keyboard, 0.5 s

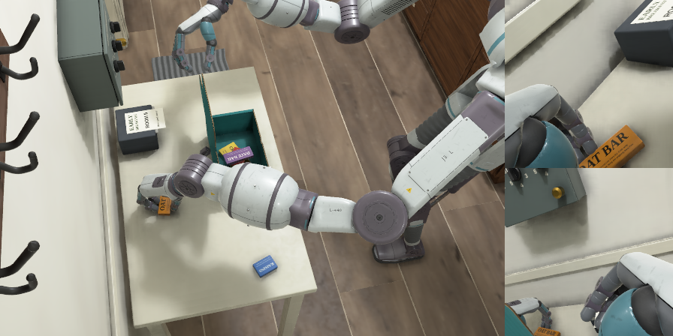R -140 1093 1022, 10 62 -78, -99 0 -12, 28, tips 22 33 153, 30 82 155, 6 83 154. L -236 1310 700, -1 100 -1, 98 1 -19, 30, tips 21 -27 153, 30 -79 154, 6 -76 154. Base. Camera 1331, 1 85 53, 100 -1 0

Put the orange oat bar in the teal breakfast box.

L> d3 r33 s9 i3 q2 l2 x16 thumb 1 -8 -2 index 0 5 -2 middle 1 4 -1
